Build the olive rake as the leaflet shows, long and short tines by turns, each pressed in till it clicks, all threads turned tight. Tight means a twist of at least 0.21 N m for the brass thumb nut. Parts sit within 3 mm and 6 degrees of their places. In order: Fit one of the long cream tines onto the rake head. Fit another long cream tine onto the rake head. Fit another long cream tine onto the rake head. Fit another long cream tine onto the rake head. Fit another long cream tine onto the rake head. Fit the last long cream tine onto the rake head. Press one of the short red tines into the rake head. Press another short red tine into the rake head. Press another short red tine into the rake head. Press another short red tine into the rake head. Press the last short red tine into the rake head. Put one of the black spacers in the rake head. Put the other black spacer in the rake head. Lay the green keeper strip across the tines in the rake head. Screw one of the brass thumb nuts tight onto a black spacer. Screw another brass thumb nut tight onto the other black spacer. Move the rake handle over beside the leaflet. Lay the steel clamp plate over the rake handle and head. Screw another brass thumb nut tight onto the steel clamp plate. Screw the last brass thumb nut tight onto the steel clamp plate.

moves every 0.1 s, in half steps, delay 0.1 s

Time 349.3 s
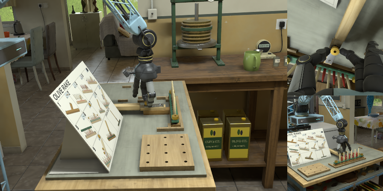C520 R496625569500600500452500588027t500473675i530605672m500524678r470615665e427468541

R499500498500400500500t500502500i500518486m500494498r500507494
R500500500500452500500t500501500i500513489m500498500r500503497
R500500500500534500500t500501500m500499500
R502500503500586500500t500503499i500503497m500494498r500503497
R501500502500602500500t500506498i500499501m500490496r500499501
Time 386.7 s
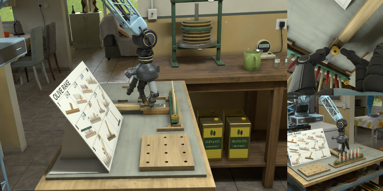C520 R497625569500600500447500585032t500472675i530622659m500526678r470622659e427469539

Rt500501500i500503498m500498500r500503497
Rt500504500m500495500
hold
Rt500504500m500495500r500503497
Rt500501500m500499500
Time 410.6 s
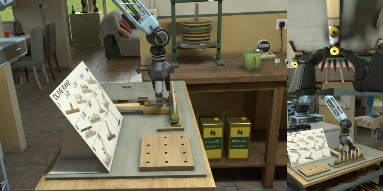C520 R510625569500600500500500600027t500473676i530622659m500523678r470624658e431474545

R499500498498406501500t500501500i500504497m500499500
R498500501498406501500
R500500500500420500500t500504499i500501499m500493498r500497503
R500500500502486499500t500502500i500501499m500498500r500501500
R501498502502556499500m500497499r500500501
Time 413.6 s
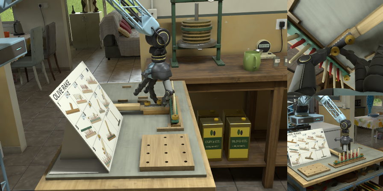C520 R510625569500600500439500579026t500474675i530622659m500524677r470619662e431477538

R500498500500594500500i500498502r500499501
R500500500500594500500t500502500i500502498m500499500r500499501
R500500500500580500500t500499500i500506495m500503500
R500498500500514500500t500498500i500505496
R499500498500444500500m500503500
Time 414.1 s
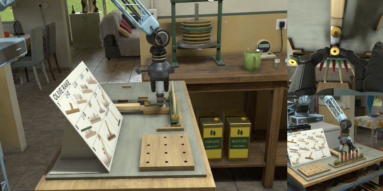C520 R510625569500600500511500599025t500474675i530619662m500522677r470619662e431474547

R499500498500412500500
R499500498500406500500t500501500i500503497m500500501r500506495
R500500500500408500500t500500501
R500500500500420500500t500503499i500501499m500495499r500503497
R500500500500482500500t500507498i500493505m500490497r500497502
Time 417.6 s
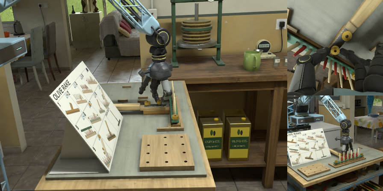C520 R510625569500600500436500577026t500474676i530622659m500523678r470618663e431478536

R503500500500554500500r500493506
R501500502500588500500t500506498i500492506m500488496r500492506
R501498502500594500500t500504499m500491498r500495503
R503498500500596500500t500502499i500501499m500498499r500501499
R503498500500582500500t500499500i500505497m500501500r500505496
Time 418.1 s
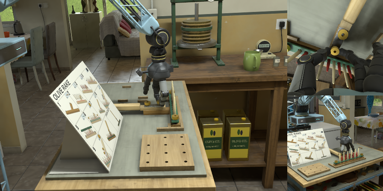C520 R510625569500600500486500599022t500476675i530612667m500521678r470612667e431474545

R500498500500514500500m500501500
R500500500500444500500m500501500
R499500498500412500500t500500499m500502500
R499500498499406498500t500501500i500507494m500501500r500508494
R497500500500408500500m500497499r500507494
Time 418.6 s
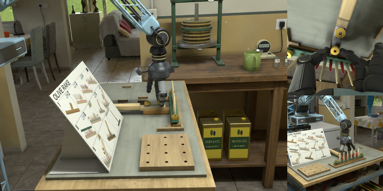C520 R510625569500600500465500594026t500474675i530618663m500523678r470617663e431476540

R497502500500422500500t500504499i500503498m500492498r500502499
R502502499500486500500t500507498i500496504m500488496r500492506
R501500502500554500500i500491507m500488496r500492506e501494517
R501498502500588500500i500490508r500490508
R502498499500594500500t500504499i500496503m500492498r500498502
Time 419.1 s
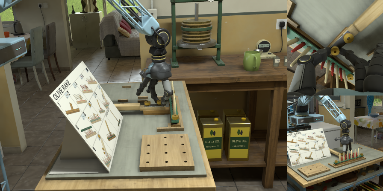C520 R510625569500600500453500588022t500476675i530617664m500521677r470613667e431476539

R503498500500594500500t500502500i500502498m500498500r500505496
R501498502500580500500t500499500i500506495m500501500r500507494
R500498500500514500500
R500500500500446500500m500502500r500501499
R499500498500412500500i500501499r500499501
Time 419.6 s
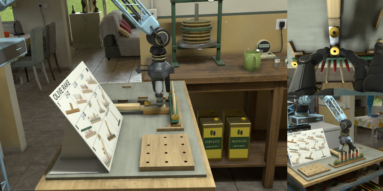C520 R510625569500600500500500600025t500474675i530619662m500522677r470616664e431475544

R499500498500406500500t500499501i500505495m500500501r500508493
R498500501500408500500t500501500i500504496m500497499r500508494
R498502501500420500500t500504499i500499501m500492498r500502498
R499500498500484500500t500508498i500494505m500488496r500492506
R500500497500556500500t500507498i500492506r500492506
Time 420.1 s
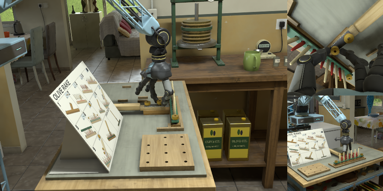C520 R510625569500600500430500571024t500475675i530622659m500522677r470621660e431478536

R502500499500588500500i500492506r500492506
R500498500500594500500t500505499i500496503m500492498
R500498500500594500500t500502499i500502499m500497499r500501500
R501500502500580500500t500499500i500505497m500501500r500504497
R500498500499514498500
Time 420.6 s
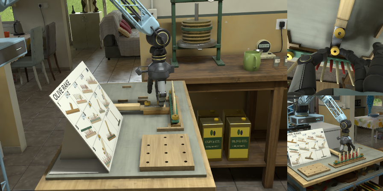C520 R510625569500600500503500600023t500475675i530615664m500522678r470614666e431474546

R500500500499446498500t500499500m500501500
R499500498500412500500i500501499m500501500
R499500498500406500500i500505495m500500501r500508493
R500500500500408500500t500502499m500497499r500507494
R498500501500422500500t500505499i500499500m500492498r500501499
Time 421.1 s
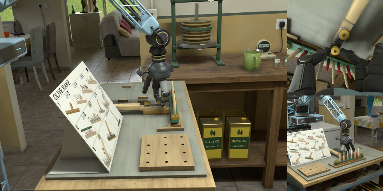C520 R510625569500600500449500586027t500474676i530621660m500524678r470620661e431477537

R499500498500486500500t500507498i500492506m500488496r500494505
R500500500500554500500i500492506r500492506
R501500502500588500500t500506498i500492506m500489496r500492506
R500498500500594500500t500505499m500492498
R500498500500592500500t500502499i500501499m500498499r500501499
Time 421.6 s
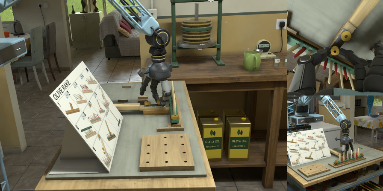C520 R510625569500600500470500595022t500476675i530614665m500521677r470614665e431475543

R501498502500580500500t500499500i500504497m500501500r500505497
R501500502500516500500m500501500
R500500500500444500500i500503498m500501500r500503498
R498500497500412500500t500500499m500502500
R499500498500406500500t500499500i500508494m500501500r500506495
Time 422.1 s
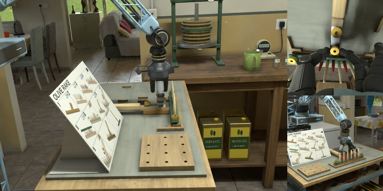C520 R510625569500600500483500598025t500474675i530617663m500522678r470618662e431475542

R500500500500406500500t500502500i500506496m500495499r500505496e499522450
R500500500500420500500t500505499i500498501m500490497r500498501
R499500498500482500500t500507498i500492506m500488496r500492506
R500500500500548500500i500490508
R500500500500580500500t500505499i500494504m500489497r500492506
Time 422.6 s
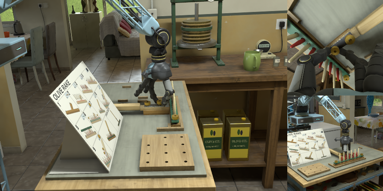C520 R510625569500600500437500577022t500476675i530614666m500521677r470617663e431477537

R502498499500586500500t500504499i500499501m500492498r500495503
R502498499500586500500t500501500i500503498m500498500r500500499
R500500500500580500500t500499500i500506496m500500499r500505497
R500500500500550500500m500501500
R500500500t500499500r500503498
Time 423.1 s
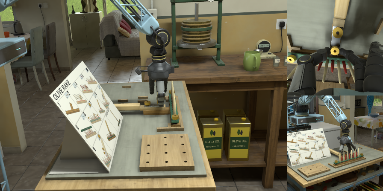C520 R510625569500600500507500600024t500475675i530612668m500522677r470616664e431474546

hold
hold
R498500501500464500500
R500500500500430500500m500500499
R499498498500416500500t500500499
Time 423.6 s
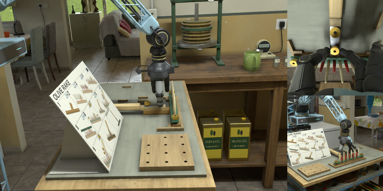C520 R510625569500600500492500600026t500474675i530613667m500523678r470617663e431475543

R499498498500416500500t500499501i500511490m500500501r500508494
R499500498500416500500t500501500i500511491m500497500r500507495
R499502498500428500500t500504499i500507494m500492498r500501500
R502500499500490500500t500507498i500499501m500489496r500493505
R500500500500558500500i500492506r500491507
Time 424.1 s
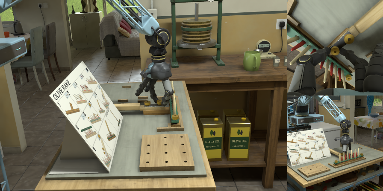C520 R510625569500600500430500571024t500475675i530621660m500522677r470622660e431478536

R501498502500590500500t500506499m500489497r500492506
R503498500500594500500t500504499i500496503m500492498
R502498499500592500500t500502500i500503498m500498500r500501499
R501498502500580500500t500499500i500506496m500501500r500504497
R501500502500516500500e500500503
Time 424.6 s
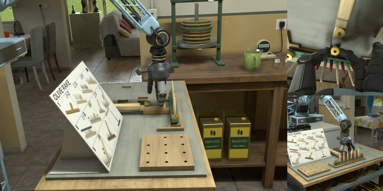C520 R510625569500600500503500600023t500475675i530616664m500521678r470614666e431474546

R500500500500446500500t500499499m500501499
R499500498500412500500
R499500498500406500500t500499501i500507494m500501501r500508493
R497500500500406500500t500502500i500506494m500496499r500506495
R499500498500420500500t500505499i500502498m500491498r500499500
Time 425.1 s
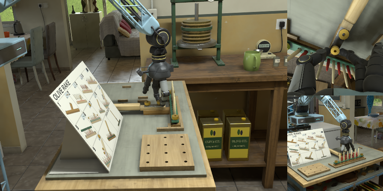C520 R510625569500600500450500586027t500473675i530620661m500524678r470620661e431478537

R502500499500486500500t500507498i500495504m500488496r500492506
R500500500500556500500i500492506
R501500502500588500500t500505499i500492506m500489497r500492506
R501500502500594500500t500504499i500496503m500492498r500495503
R502500499500594500500t500502499i500502498m500498499r500501499
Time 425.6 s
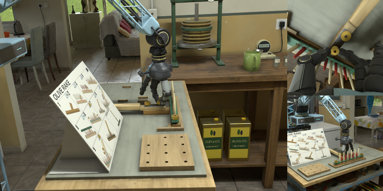C520 R510625569500600500469500595022t500476675i530614665m500521677r470613666e431476542

R500500500499580498500t500500499i500505496m500501500r500505497
R500500500499514498500t500499500m500501500
R500500500500446500500t500499500m500501500
R499500498500412500500m500501500
R499498498500406500500t500498501i500507495m500500501r500507494
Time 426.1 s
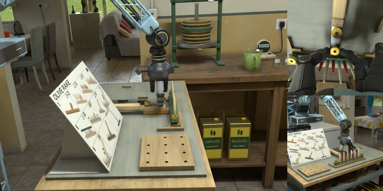C520 R510625569500600500483500599025t500474675i530618662m500523677r470617663e431475542

R498500501500406500500t500501500i500505496m500497499
R500500500500420500500t500504499i500500501m500492498r500501499
R500500497500486500500t500507498i500492506m500488496r500493505
R502500499500556500500e502492519
R501500502500588500500t500505499i500492506r500492506
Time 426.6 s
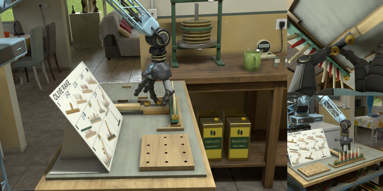C520 R510625569500600500439500579022t500476675i530618662m500521677r470618662e431477537

R501498502500594500500t500504499m500492498
R500498500500594500500t500501500i500501499m500498500r500501500
R503500500500580500500t500500499i500504497m500501500r500504497
R500500500500514500500t500499500m500501500
R499500498500444500500m500502500r500502498
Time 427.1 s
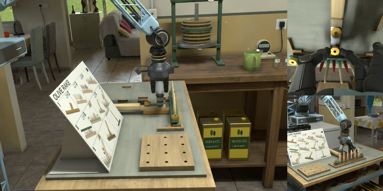C520 R510625569500600500511500599024t500475675i530616664m500522678r470616664e431474545

R499500498500412500500
R500500500500408500500t500498500i500508494r500508493
R498500501500408500500t500501500i500506495m500495499r500506495
R499500498500420500500t500504499i500499501m500490497r500499501
R500500497500484500500t500507498i500492506m500488496r500492506
